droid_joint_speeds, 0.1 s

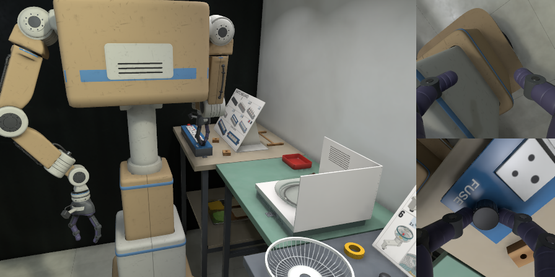R joints 8 1 -1 85 33 -92 17, 353 -316 931, 1 1 -100, 66 -76 1, 21, tips 0 -19 145, 0 18 147. L joints -16 27 -67 73 -7 -44 -48, -55 224 755, -18 -2 -98, 53 84 -11, 58, tips 0 38 146, 0 -37 147. Torso joints 753. Base. Camera -1019 50 1454, 91 -26 -34, -27 -96 1

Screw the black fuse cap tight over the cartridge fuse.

[0.12, -0.04, -0.11, -0.15, 0.93, 0.02, 1.26, 0.95, 0.000, 0.000, 0.000, 0.000, 0.000, 0.000, 0.00, 0.00, 0.00, 0.00, 0.00, 0.00, 0.00, 0.53, 0.000, 0.000, 0.000, 0.000, 0.000, 0.000, 0.000, 0.000, 0.000, 0.00]
